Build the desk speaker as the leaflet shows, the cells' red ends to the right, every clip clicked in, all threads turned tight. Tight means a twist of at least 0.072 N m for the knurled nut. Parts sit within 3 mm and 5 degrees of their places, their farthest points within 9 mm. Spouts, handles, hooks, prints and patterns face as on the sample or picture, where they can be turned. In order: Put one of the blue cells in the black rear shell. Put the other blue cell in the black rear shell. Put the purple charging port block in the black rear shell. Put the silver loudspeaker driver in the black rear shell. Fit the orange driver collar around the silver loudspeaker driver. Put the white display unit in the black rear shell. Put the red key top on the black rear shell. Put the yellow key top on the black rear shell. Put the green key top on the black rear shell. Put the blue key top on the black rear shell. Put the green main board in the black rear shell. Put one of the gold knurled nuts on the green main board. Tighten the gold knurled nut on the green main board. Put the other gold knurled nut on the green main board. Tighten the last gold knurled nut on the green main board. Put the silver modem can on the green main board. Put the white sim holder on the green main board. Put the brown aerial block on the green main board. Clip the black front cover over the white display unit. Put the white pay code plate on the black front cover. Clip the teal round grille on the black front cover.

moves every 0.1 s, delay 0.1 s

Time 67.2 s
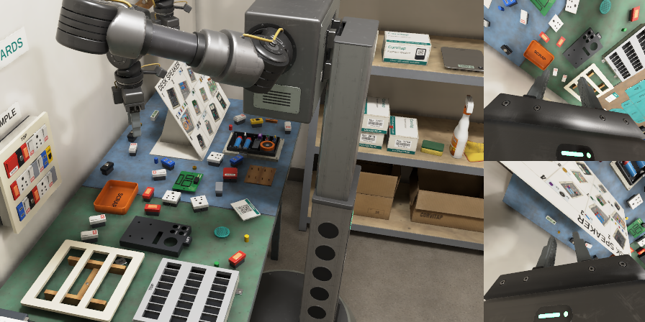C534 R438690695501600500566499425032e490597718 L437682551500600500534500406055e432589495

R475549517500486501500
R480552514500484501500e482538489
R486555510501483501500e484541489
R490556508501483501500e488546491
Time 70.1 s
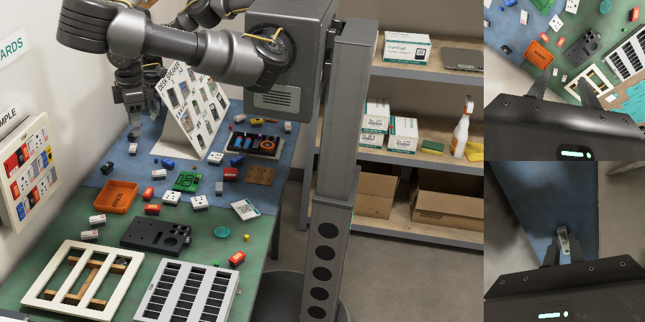C534 R423757705500600500598500480015e474651697 L437682551500600500534500406055e432589495

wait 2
R500493500
R500485500
R500472500
R502461499
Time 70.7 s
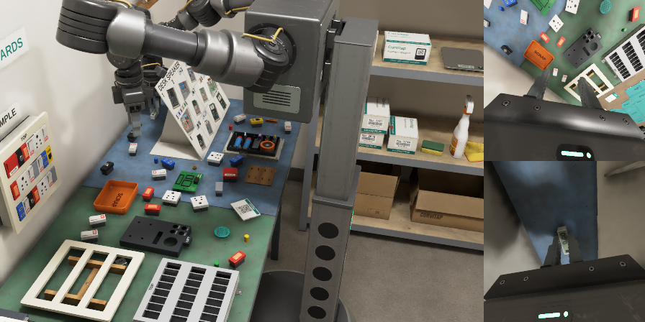C534 R423755705500600500598500480015e474648699 L436682551500600500534500406055e432589495

R503450498
R505446496
R507444495
R508444493e510458517
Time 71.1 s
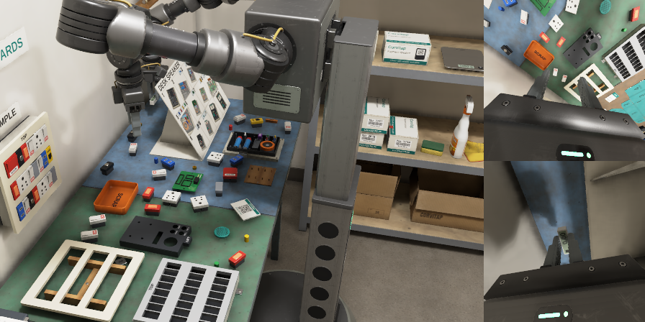C534 R424737704499600500598501480015e477635708 L437682551500600500534500406055e432589495

R509444492
R509444492
R510444492
R510444492
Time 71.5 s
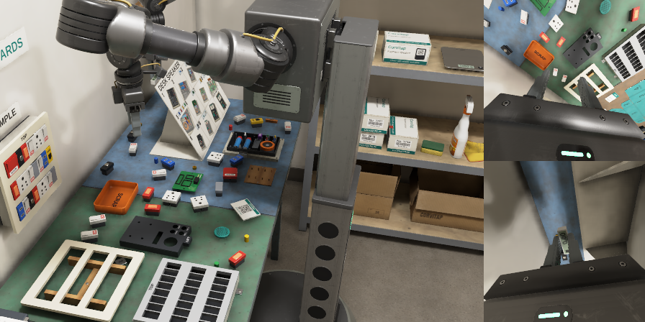C534 R427715701499600500598501480015e482619715 L437682551500600500534500406055e432589495

R509445493e511462504
R508449493e509459499
R507458494e508466498
R506469495e506476498
